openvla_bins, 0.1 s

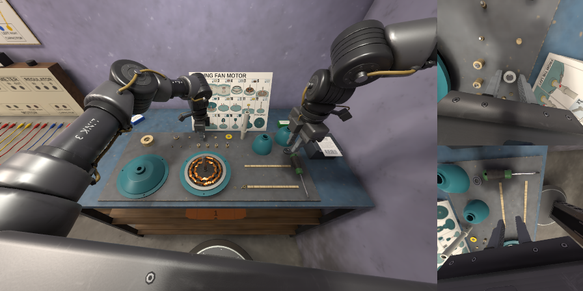R 254 -2 495, 0 64 77, 17 76 -63, 24. L -87 -54 770, 0 64 76, 0 -76 64, 35. Base. Head 6 50. Camera 587, 0 -64 -77

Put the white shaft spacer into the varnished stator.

128 128 128 128 128 128 56 128 128 128 128 128 128 46 128 128 128 128 128
